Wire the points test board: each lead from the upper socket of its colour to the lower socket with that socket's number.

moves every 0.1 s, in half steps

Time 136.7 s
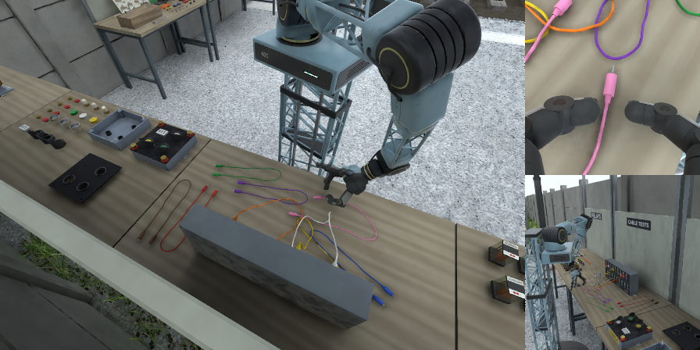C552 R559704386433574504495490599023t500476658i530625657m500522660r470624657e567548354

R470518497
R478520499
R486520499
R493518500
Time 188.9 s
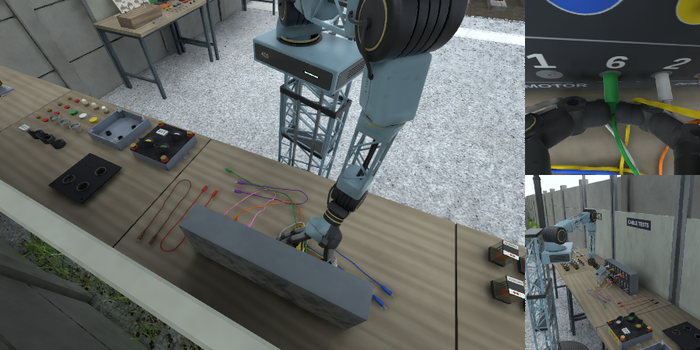C552 R529701316453574452418483554000t500488656i530603673m500509658r470607670e554534353

R486500482i500495502r500492505
hold
Ri500496502r500494503
hold
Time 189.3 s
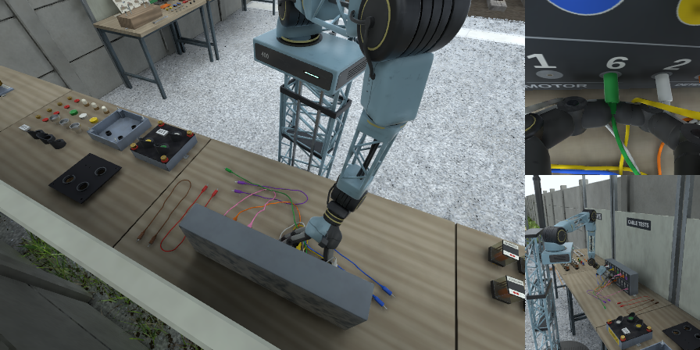C552 R529701316453574452417483554000t500488655i530597675m500510657r470601674e554534353

hold
R486500482t500515492r500496502
hold
R490498487t500510495i500507496m500482490r500503498
R493496492t500501500i500520488m500496498r500516490
R495496494t500494502i500521487m500506502r500521486
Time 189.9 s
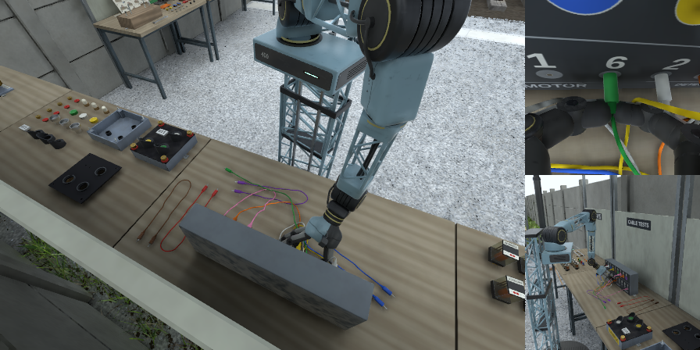C552 R529700316453574452417483554000t500487656i530601673m500510658r470604672e554534353

R498496496t500493502i500516490m500508502r500520486
R498496499t500493502i500513490m500508502r500515488
R500498503t500494502i500510492m500506502r500507494
R501500506m500502501
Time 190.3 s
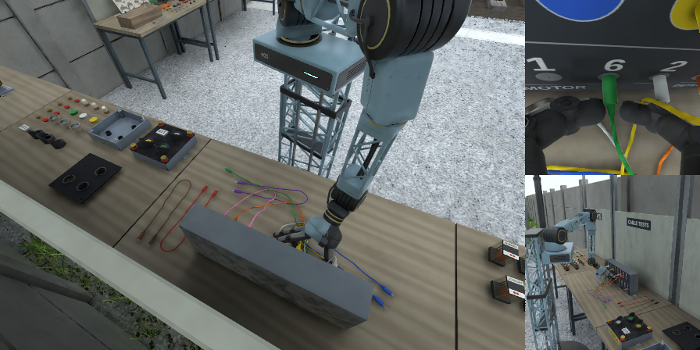C552 R529700316453574452418483554014t500480658i530621660m500518660r470625657e554533353

R502500504t500499501m500499500
R502500501t500501500
Rm500499500
hold
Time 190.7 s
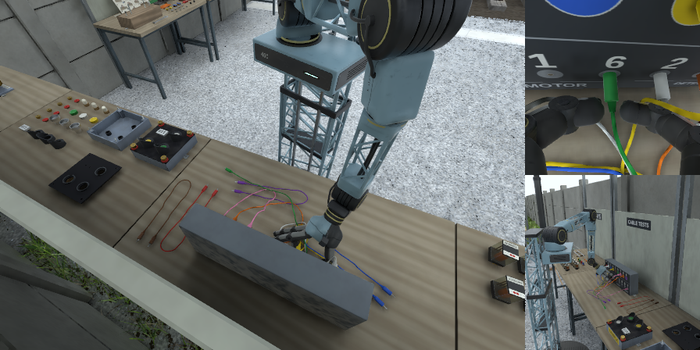C552 R529700316453574452418483554014t500480658i530624657m500517660r470625656e554533353

R501496506t500501500
R513484525
R526468548502498501500
R535446562
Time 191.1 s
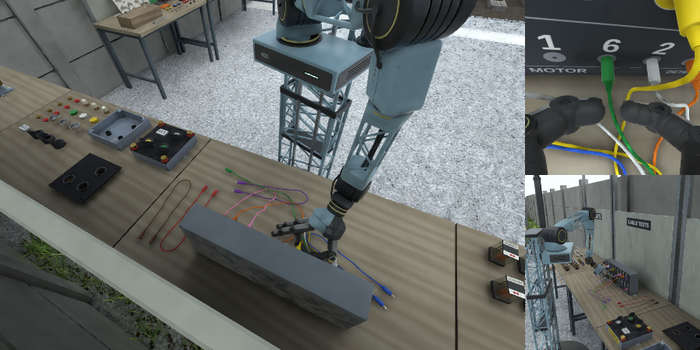C552 R533695323453574452417482553013t500480658i530624657m500517660r470625656e556530354

R540432569t500498500m500502500
R542422567t500495500m500505500e533426533
R540418563e535420540
R539412560
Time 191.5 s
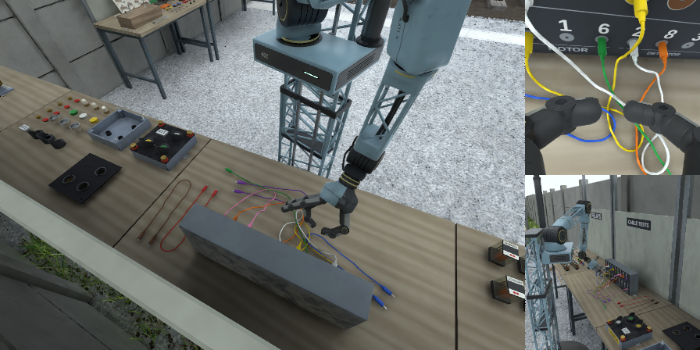C552 R542678337454574452417482553021t500477658i530624657m500521660r470625656e562514361

R535410560
R529408558
R522412560
R498432569
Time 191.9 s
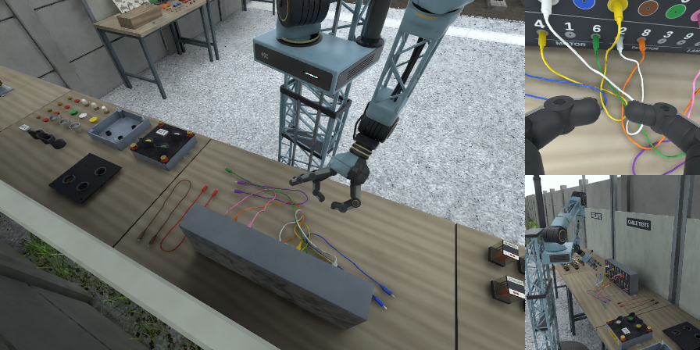C552 R547659350454574452417483553023t500476658i530624657m500522660r470625656e565496372

R472458577502502501500
R445496571500516500500e495502496
R431528560500530500500
R428546551500538500500
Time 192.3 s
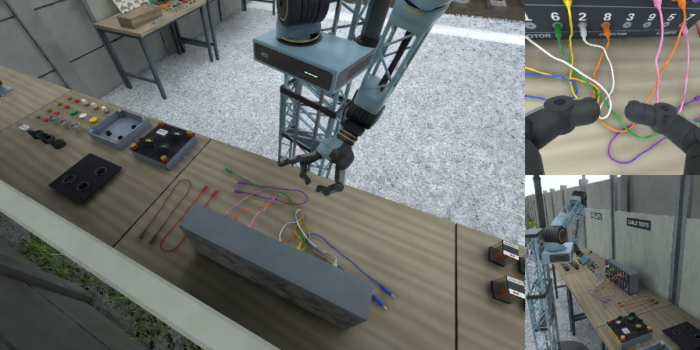C552 R535660365447574459425483564023t500476658i530625657m500522660r470625656e563494372

R428550548498540499500
R427550550497540500500
R428550551497540500500
R428548551500540500500
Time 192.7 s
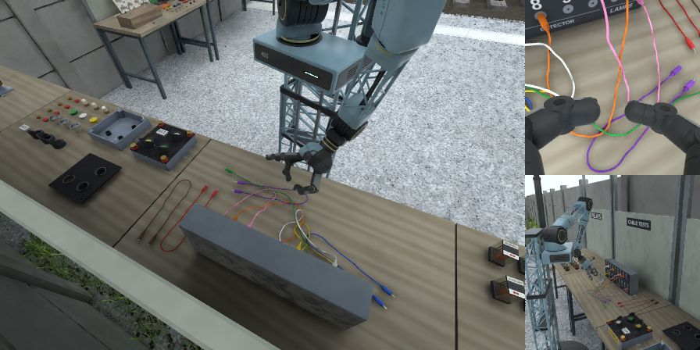C552 R520671375438574474447485584023t500476658i530625657m500522660r470625656e556507362

R425548551500540500500
R421548553498540499500e443556469
R422546556498538499500
R422544559498538499500
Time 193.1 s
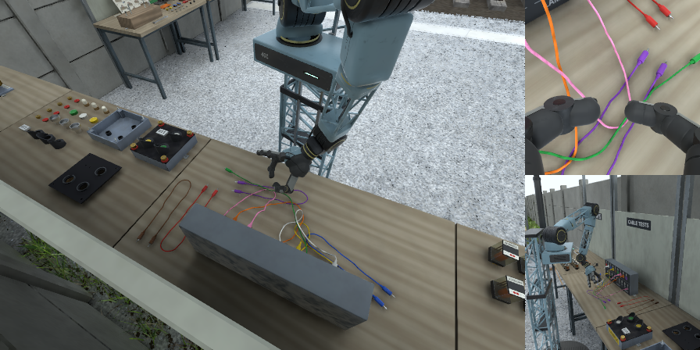C552 R503681388433574492474486595023t500476658i530625657m500522660r470625656e544520355

R421542560498540499500
R420542562498540499500
R421540563499538502500
R420538565499538502500
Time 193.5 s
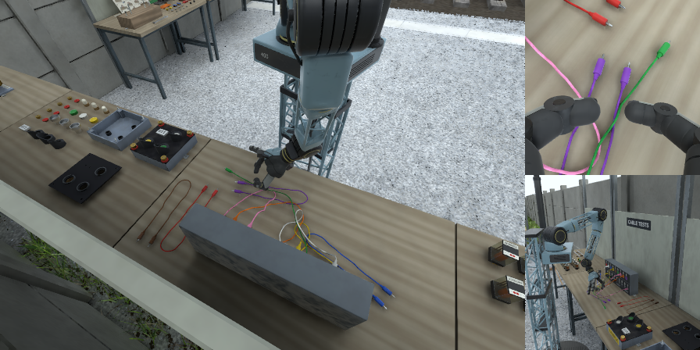C552 R486690401433574511502488599023t500476658i530625657m500522660r470625656e525531351

R422538566498538499500e404542500
R422536566497540500500
R426532564499538502500
R436528557500536500500
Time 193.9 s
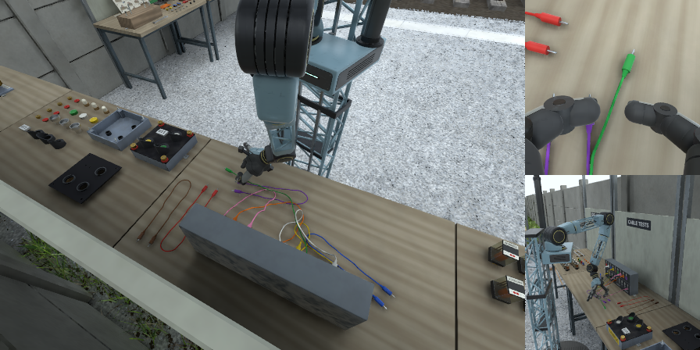C552 R470698416439574528531489595023t500476658i530625657m500522660r470625656e504539352

R449526547498532499500
R464524533497526500500
R478520519499520502500
R491510508500512500500
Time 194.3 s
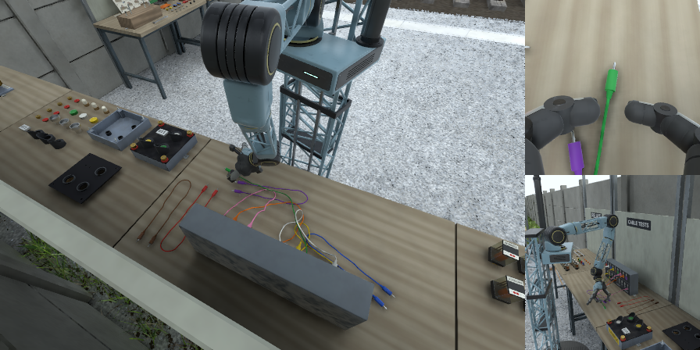C552 R463702422444574538547491588023t500476658i530625657m500522660r470625656e491544356

hold
R500500500
hold
R500502500
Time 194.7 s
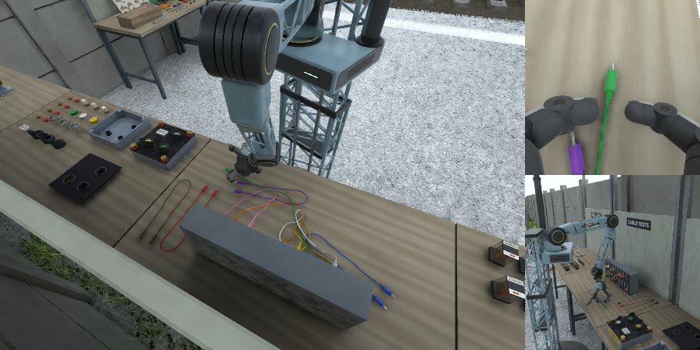C552 R463703422445574538548490587023t500476658i530625657m500522660r470625656e490544356

R489506504500496500500
R479512511500494500500
R473516515500494500500
R475518513500494500500
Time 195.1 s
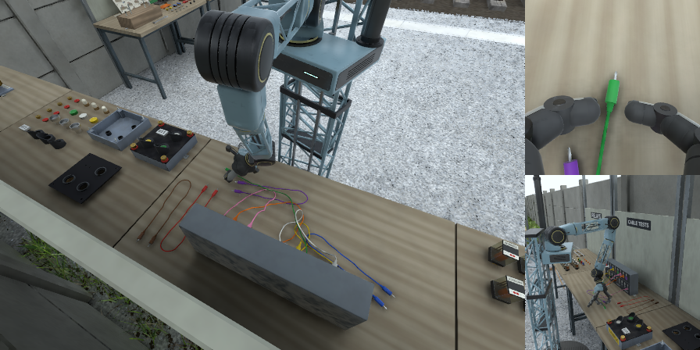C552 R458705424444574536545490589023t500476658i530624657m500522660r470625656e487547356

R483520509
R491520506
R495518504e501522498
R497514500t500503500m500498500
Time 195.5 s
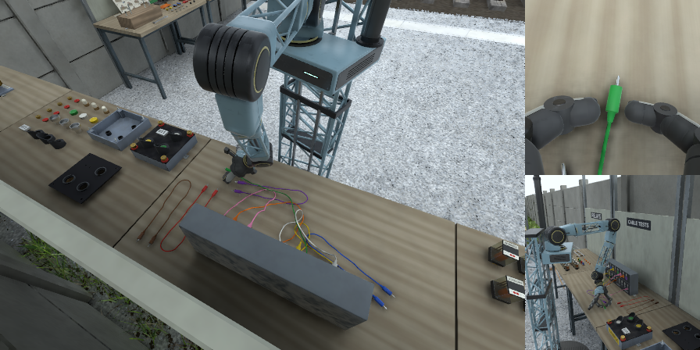C552 R456710425443574536544490589023t500476658i530625657m500522660r470625656e486552357

R500510500t500507500m500495500
R502508501t500506500
Rm500495500r500499501
R502504501t500503500m500495500r500499501
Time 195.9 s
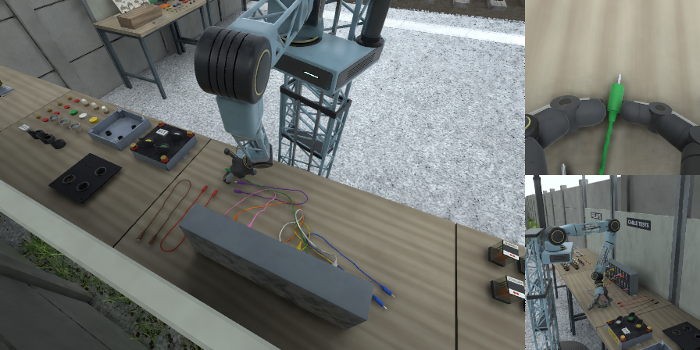C552 R456710425443574536544490589012t500481657i530625657m500517660r470626656e486553356

Rm500495500
Rt500502501m500495500
Rt500503501m500495500
Rt500501499i500499501m500495497r500498502
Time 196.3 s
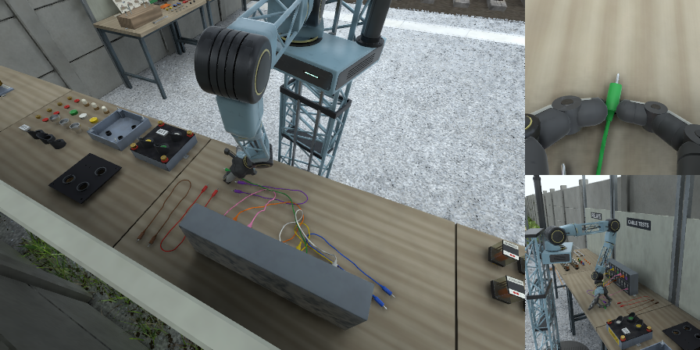C552 R457710425443574536544490589007t500483658i530625657m500514661r470626656e486553356

Rt500507496i500494505m500486491r500495505
R499502502t500512492i500493506m500477484r500493506
R500494500t500514491i500493506m500476483r500492507
R503484500t500516490i500492506m500475483r500492507
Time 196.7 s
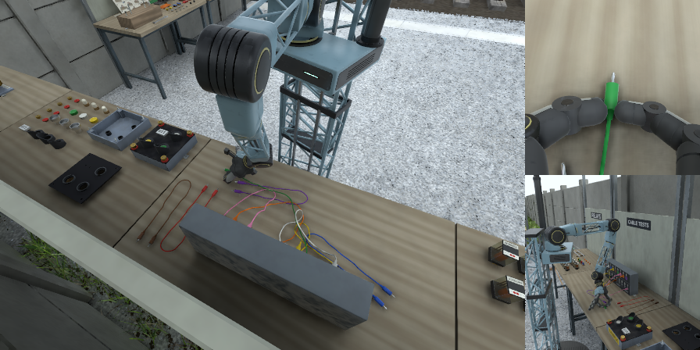C552 R457709425444574536544490589006t500483658i530618663m500512660r470621660e486552356

R507476498i500492506m500475484r500492506
R509468494t500515491i500492506m500477486r500492506
R510460493t500512493i500492505m500482490r500492506
R511456496t500509494i500492505m500488493r500492505
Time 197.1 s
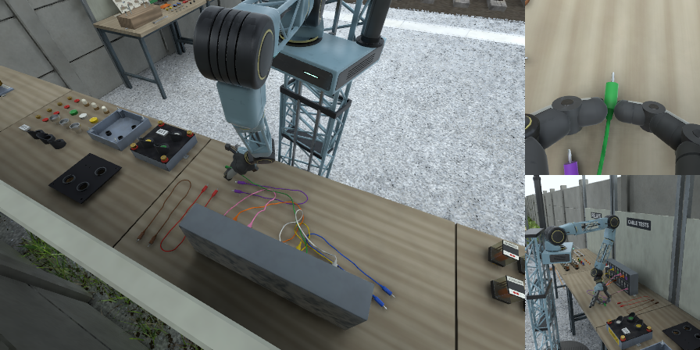C552 R459702424443574536544490589006t500483659i530608670m500512660r470612667e487545357

R507470498t500508495i500492505m500489494r500492505
Ri500492504r500494504
Rr500493504
hold
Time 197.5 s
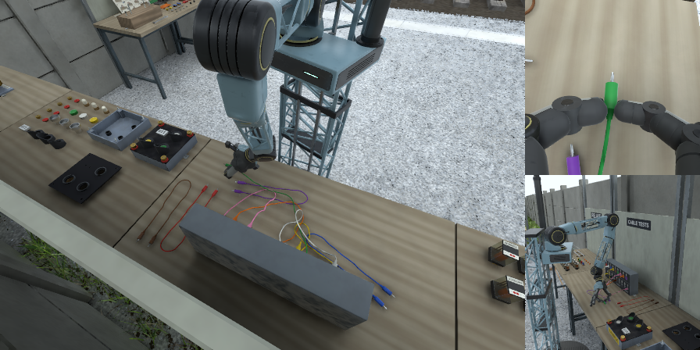C552 R459700424443574536544490589006t500483658i530599675m500512660r470603673e488541357

R501498498502498501500i500496502r500497501
R504486491504490498500i500496502r500498501
R511472483508478496500r500497501
R522458469510470493500e561454489
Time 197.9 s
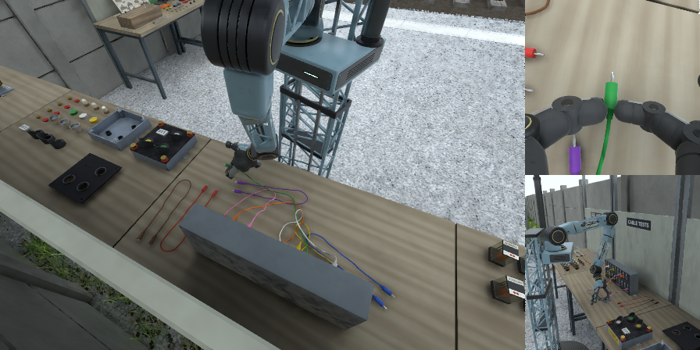C552 R461696421441574532533486593006t500483658i530595676m500512660r470599675e492539356

R532450452512466494500t500510494m500486492r500497501e579444490
R539446439512466497500t500512492m500484490r500497501e586438493
R541448436512466497500t500513491m500481488r500497501e590440498
R545452434512466497500t500515490m500479486e592442502
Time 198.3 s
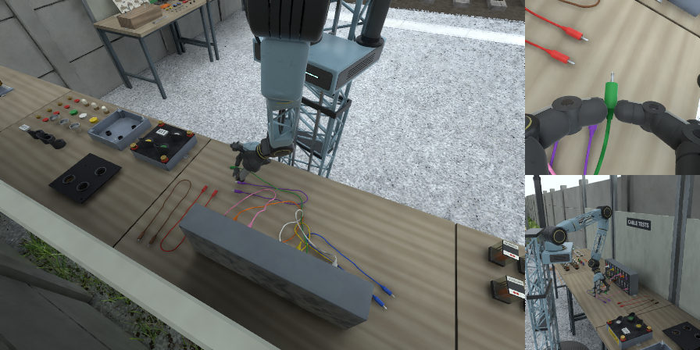C552 R469684408436574523508476597006t500483658i530595676m500512660r470595676e510526354

R547454435513464500500t500516489m500477485
R547458432513464500500t500517489m500476484
R548464431513464500500
R548468431512466501500
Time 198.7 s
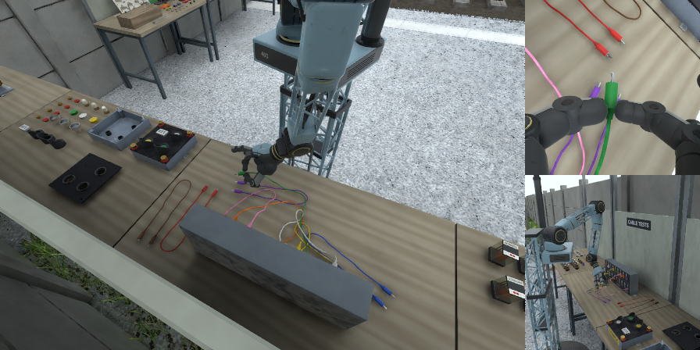C552 R479676393432572513482467593006t500483658i530595676m500512660r470595676e527515356

R547472432512466504500
R545474431512464504500
R545480431512464504500e565480514
R542484432511464506500e561488512
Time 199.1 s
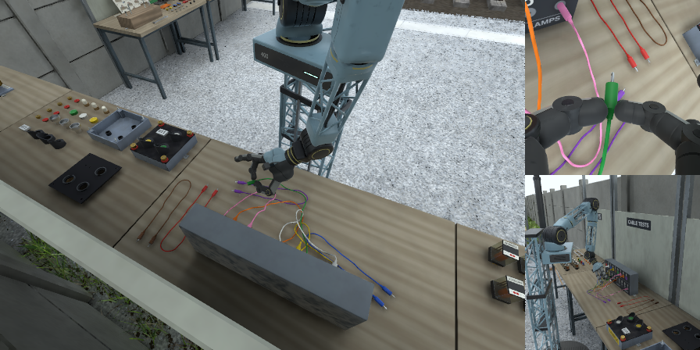C552 R489671378428569501460458582006t500483658i530595676m500512660r470595676e541509359

R541488430510464507500e554494509
R539492429510464507500e552500507
R536496430510464507500
R534500430508464509500
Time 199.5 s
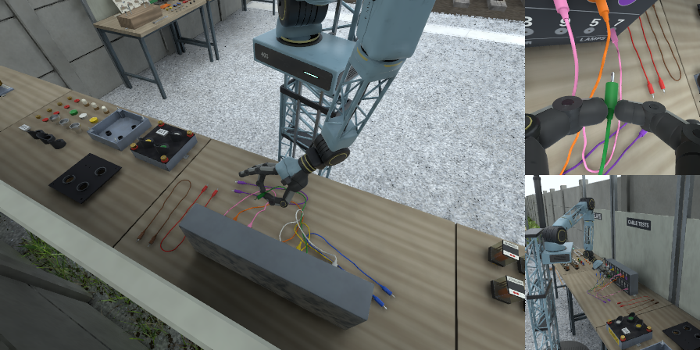C552 R497669363426566487443449565006t500483658i530595676m500512660r470595676e552508361

R529504429507464510500
R525508428507464510500
R519512429506466509500
R511514436506468509500
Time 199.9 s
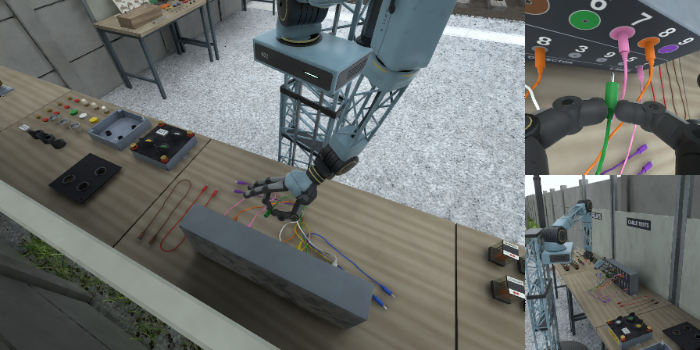C552 R502671347427561471433441546006t500483658i530595676m500512660r470595676e559513361

R505514441503470510500
R496510452501476508500
R493508467501482506500
R495504481500488503500
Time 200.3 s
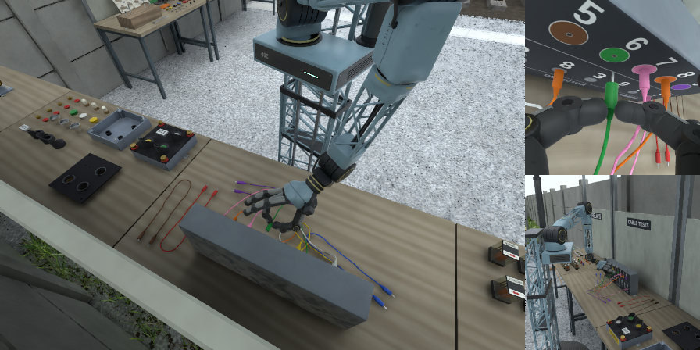C552 R502673337429558461430437533006t500483658i530595676m500512660r470595676e562518359

Rt500516489i500499500m500478486r500499501
Rt500514490m500480488
Rt500511492i500496501m500485492r500496502
Rt500509494i500497501m500489495r500497501
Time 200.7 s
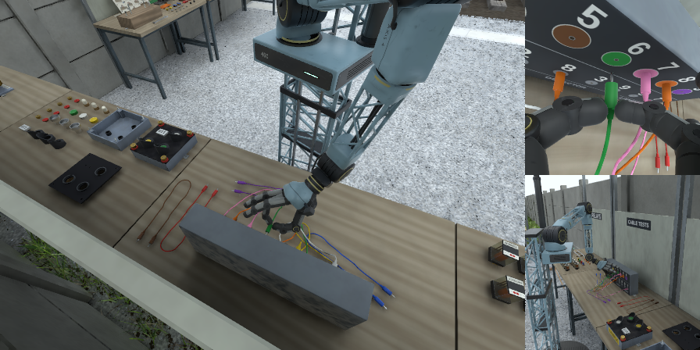C552 R502673337429558460430437532006t500483658i530592677m500512661r470593677e562518359

Ri500499500r500499500
Ri500502500m500489494r500501499
hold
R497500498498502499500
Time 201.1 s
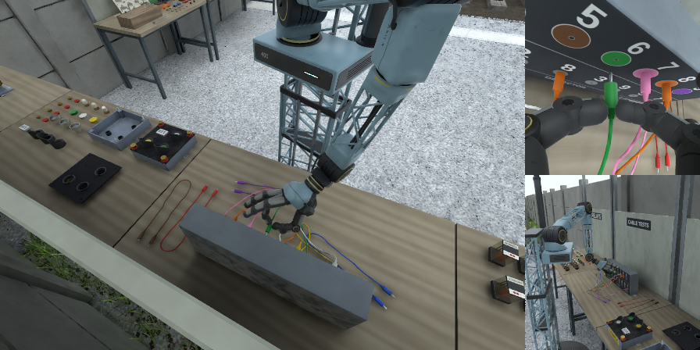C552 R502673337429558460430437533006t500483658i530594677m500512661r470593677e562518359

R495500494497504500500
R494500491496506502500
R494500491495506504500
R493500492495504504500e511512499
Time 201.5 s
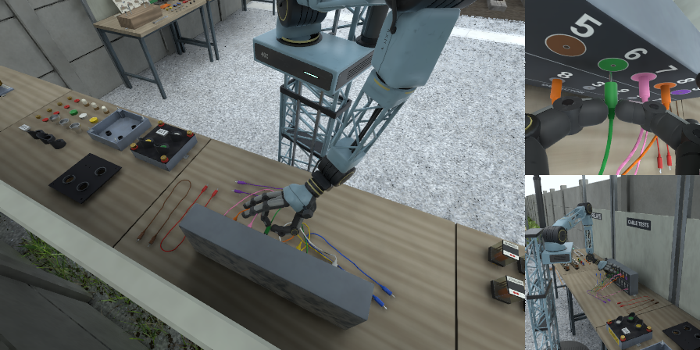C552 R501673335427556461432437538006t500483658i530594677m500513661r470593677e562519359

R494500491496502502500
R496500492
R496500492
R495498494
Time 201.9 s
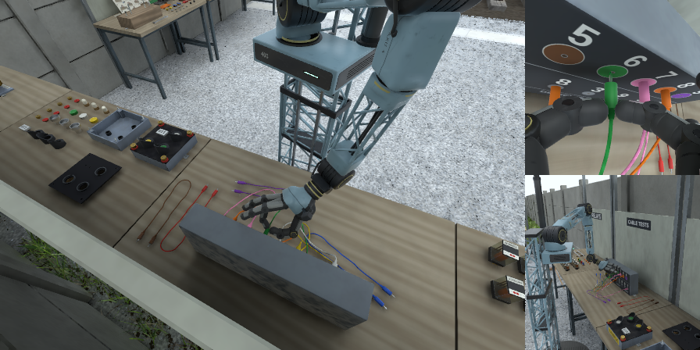C552 R500673333426555461433437539006t500483658i530594677m500513661r470593677e563521359

R496498495
R496500495
R496500495
R498500496t500509494i500501499m500486492r500502500
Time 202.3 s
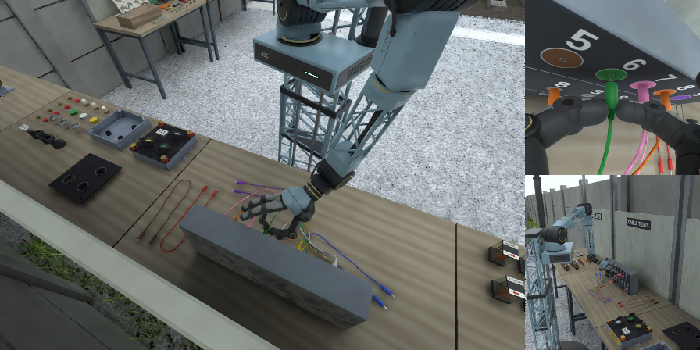C552 R499673332426555461433437539006t500483658i530594677m500513661r470593677e562520358

Rt500511493m500483490
Rt500513492m500481488
Rt500515490m500477485
R498500493t500518488m500473481
R497498490
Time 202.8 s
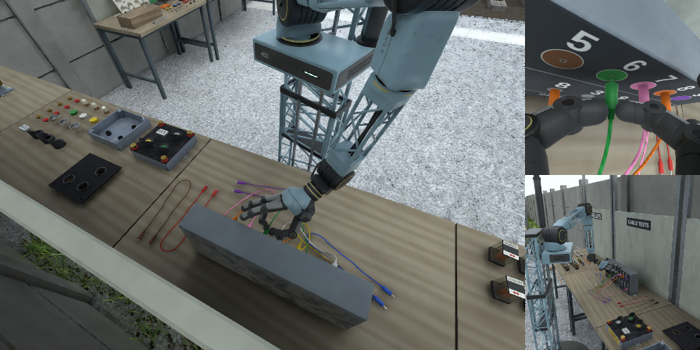C552 R499673332426555461433437539006t500484658i530595676m500513661r470595676e562520358

R496498489
R496500489t500515490m500476484
R496500492t500507496m500489494
Rt500499500m500499500
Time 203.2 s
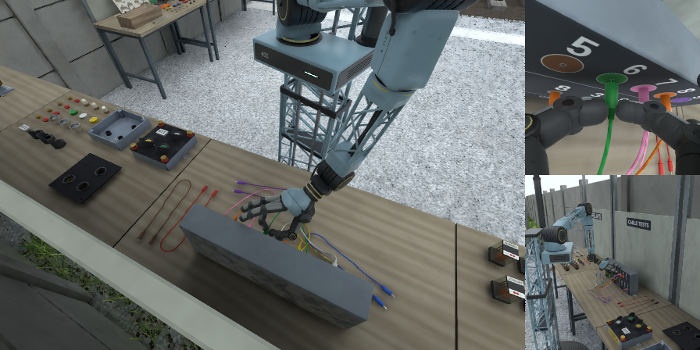C552 R499673331426555461433437539006t500484658i530595676m500513661r470595677e562520358

Rm500501500
Rt500499500
Rt500498500m500502500
Rt500497500m500503500
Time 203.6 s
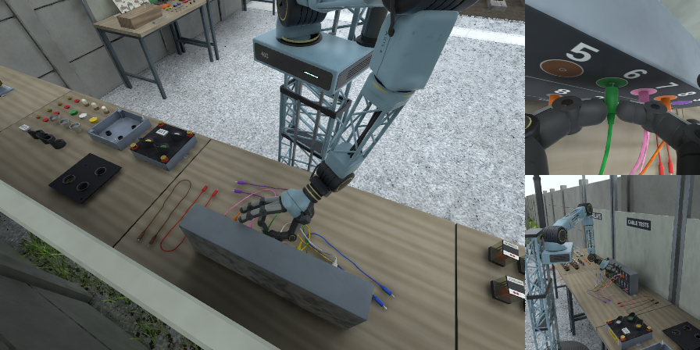C552 R498673330426555461433437539008t500482658i530595676m500514661r470595677e562520358

Rt500497500i500510495m500505500r500510495
Rt500499500i500517491m500503499r500517491
Ri500517490r500517490
Ri500516489r500514491
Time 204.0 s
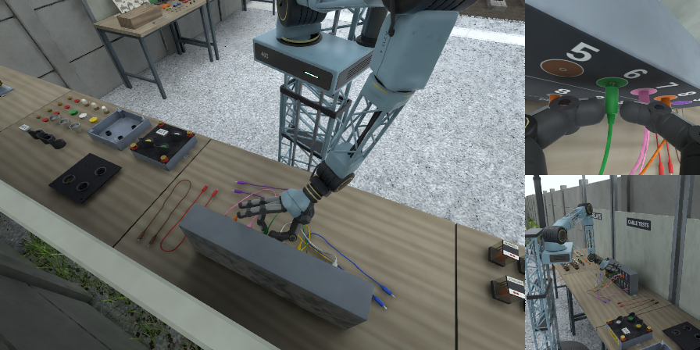C552 R498673330426555461433437539013t500481658i530610668m500517661r470611668e562520358

R500500503501500498500i500515489r500507494
R501502506504500498500r500508494
R500504510505500496500i500507494
R499504512508502496500t500501500i500503498m500499500r500511491
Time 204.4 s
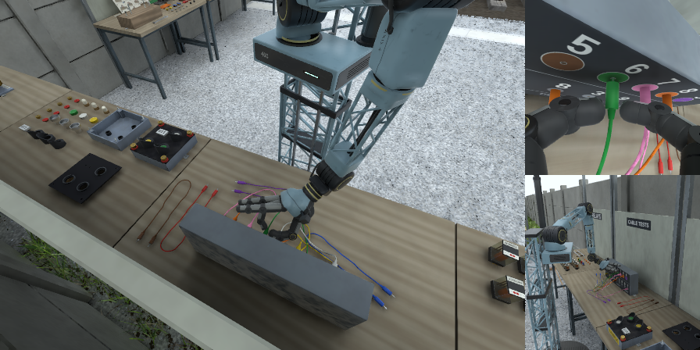C552 R499674332427557462432437537013t500481658i530623659m500517660r470617663e561519358

R499506512508502496500t500505500m500495500
R497510510505500496500
R497508508m500495500
R496504505501500498500t500504500m500494500
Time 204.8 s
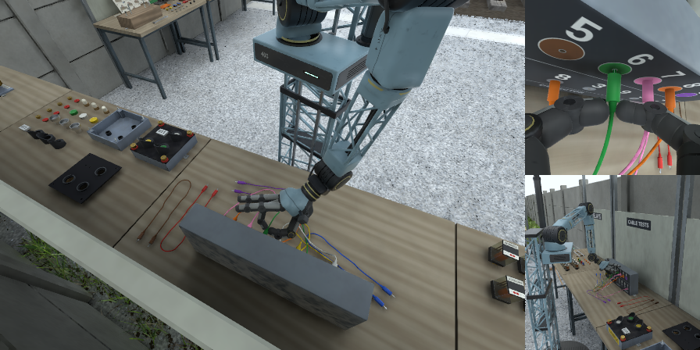C552 R498675334428560465431437535005t500485658i530624657m500513661r470624657e559519358

R499500502t500500499m500496498
Rt500506496i500495504m500487492r500497502
R498500499t500514491i500493506m500478485r500494505
Rt500516490i500493506m500475483r500490508
